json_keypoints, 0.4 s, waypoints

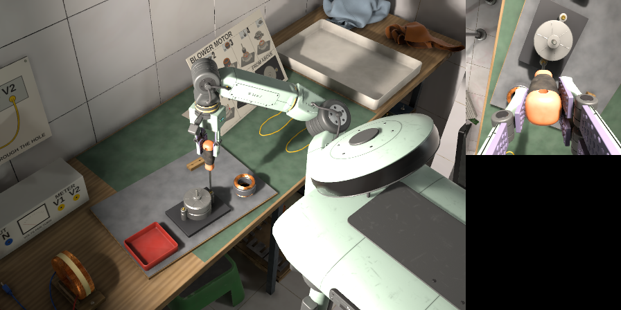R 629 9 1106, 0 -1 -100, 92 38 0, 31. Base. Camera -247 676 2148, 54 -47 -70, -65 -76 0
{"arm": {"points": [628.7, 10.2, 1226.1, 605.7, -1.0, 1106.1, 652.9, 18.6, 1106.2]}, "base": [0.0, 0.0, 0.000]}

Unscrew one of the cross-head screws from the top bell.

{"arm": {"points": [629.5, 10.1, 1224.2, 626.7, -10.7, 1104.2, 634.9, 30.2, 1104.2]}}
